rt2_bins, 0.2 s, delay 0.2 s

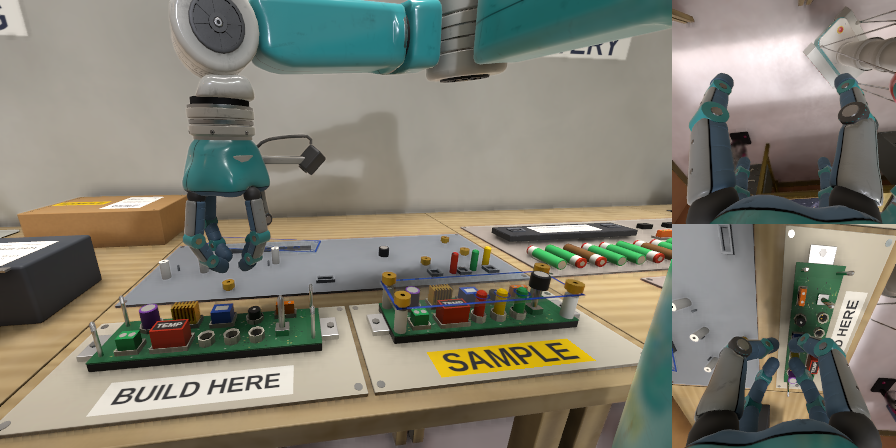R 425 -196 933, 2 0 -100, -19 98 0, 20, tips 0 -17 122, 16 0 122, 0 17 122, -17 0 122. L 311 398 1148, 0 0 -100, 0 -100 0, 126, tips 0 73 123, 73 0 123, 0 -73 123, -73 0 123. Base. Head -46 17. Camera 142 -67 1060, 67 -69 -29, -72 -70 0

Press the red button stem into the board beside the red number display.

0 113 94 128 128 127 124 211 128 128 128 128 128 128 128 128 128 128 128 128 128 128 128 128 128 128 0 128 128 128 128 128 128 128 128 128 128 128 128 128 128 128 128 128
